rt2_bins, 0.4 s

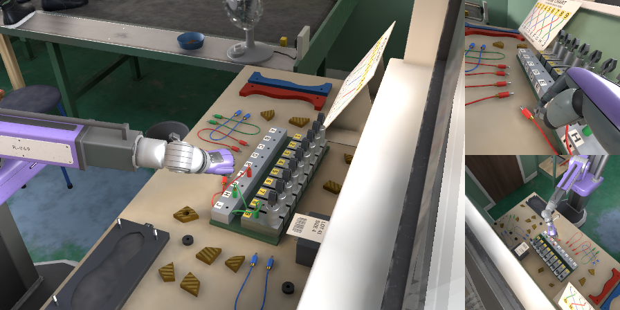R 638 316 73, -21 37 -90, 69 71 13, 0, tips 16 44 121, 17 54 120, 7 33 71, -8 29 65, -17 31 57. Base. Camera 1142 -647 962, -34 71 -61, 92 40 -4

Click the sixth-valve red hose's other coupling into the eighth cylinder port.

0 131 137 128 107 91 177 255 126 111 133 126 144 133 127 131 141 128 129 137 127 128 134 128 128 128
